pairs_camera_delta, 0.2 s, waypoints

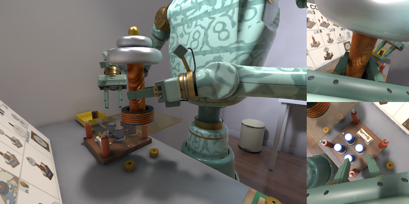R -158 11 554, 10 96 -27, -98 6 -17, 40. L -45 -23 377, -94 12 33, 30 -22 93, 42. Base. Camera 1046, -2 -97 -23

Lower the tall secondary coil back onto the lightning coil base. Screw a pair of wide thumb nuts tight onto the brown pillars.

R: position x=-34 y=-1 z=+7 rotation rx=-0.3 ry=-15.1 rz=-3.6 | L: position x=-36 y=-8 z=+40 rotation rx=+0.3 ry=-0.1 rz=+0.4 grip=-10 | base forward=+0 left=+0 turn_left=+0.0
